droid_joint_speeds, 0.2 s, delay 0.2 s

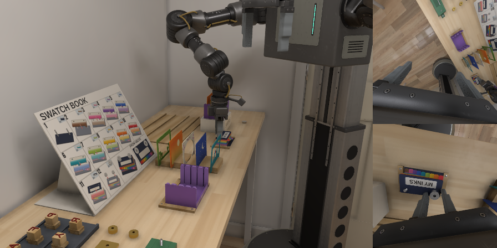R joints 83 14 -128 119 -57 -24 -149, 350 -147 50, 0 0 -100, 37 93 0, 31. L joints 135 32 -133 90 -75 37 138, 551 350 440, 0 0 -100, 0 -100 0, 110. Torso joints 857. Base. Camera 1027 947 494, -42 -86 -30, -90 44 0

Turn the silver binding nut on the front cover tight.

[0.00, 0.00, 0.00, 0.00, 0.00, -0.01, -0.04, 0.81, 0.00, 0.00, 0.00, 0.00, 0.00, 0.00, 0.00, 0.00, 0.000, 0.000, 0.000, 0.00]
